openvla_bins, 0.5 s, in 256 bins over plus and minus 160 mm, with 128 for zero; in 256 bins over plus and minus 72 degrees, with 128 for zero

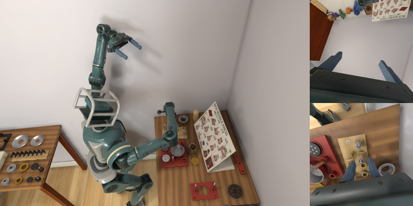R 128 163 1646, 11 67 73, -3 -74 68, 34. L -119 -273 1105, 77 62 -14, 57 -58 59, 110. Base. Camera 2212, -10 -67 -73

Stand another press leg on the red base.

131 145 146 128 128 128 79 128 128 128 128 128 128 255 128 128 128
